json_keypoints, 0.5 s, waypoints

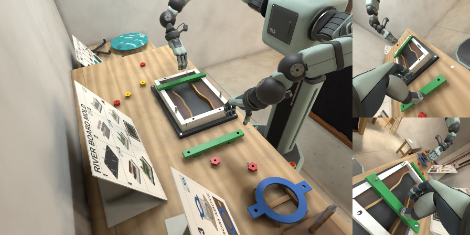R 527 -137 145, 1 0 -100, -3 100 0, 33, tips 13 16 105, 17 62 105, 3 62 105, -10 63 103. L 491 271 149, 0 0 -100, -16 99 0, 46, tips 13 -10 105, 18 -69 106, 4 -69 106, -11 -69 102. Base. Camera 856 707 681, -23 -69 -69, -92 38 -7
{"right": {"points": [526.5, -137.3, 265.4, 528.2, -163.5, 145.3, 526.6, -110.6, 145.4], "thumb": [12.8, 16.2, 104.7], "index": [17.4, 61.7, 105.4], "middle": [3.4, 61.9, 105.2], "ring": [-10.1, 63.1, 102.5]}, "left": {"points": [491.4, 271.5, 268.8, 486.1, 303.3, 148.6, 496.3, 238.5, 148.9], "thumb": [12.6, -10.4, 104.7], "index": [17.8, -68.5, 105.6], "middle": [3.7, -68.8, 105.6], "ring": [-10.6, -68.9, 102.5]}, "base": [0.0, 0.0, 0.000]}

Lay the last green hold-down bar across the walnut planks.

{"right": {"points": [503.0, -196.5, 292.7, 493.9, -220.2, 172.5, 513.2, -170.9, 172.9], "thumb": [12.5, 15.5, 104.9], "index": [17.3, 61.7, 105.4], "middle": [3.4, 61.5, 105.1]}, "left": {"points": [563.2, 248.3, 187.9, 565.8, 281.8, 68.0, 560.8, 215.6, 67.8], "thumb": [12.7, -9.9, 104.7], "index": [17.8, -68.9, 105.6], "middle": [3.7, -69.1, 105.6], "ring": [-10.5, -69.3, 102.5]}, "base": [0.1, -0.1, 0.000]}
